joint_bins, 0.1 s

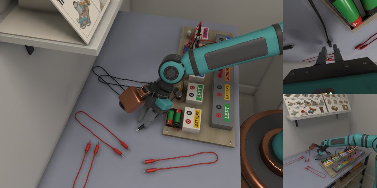R joints 2 5 108 30 45 -59, 775 57 36, 40 34 -85, -64 77 0, 22. Camera 797 587 852, -1 -63 -78, -100 1 0

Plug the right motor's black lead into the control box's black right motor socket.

128 129 129 129 127 127 52
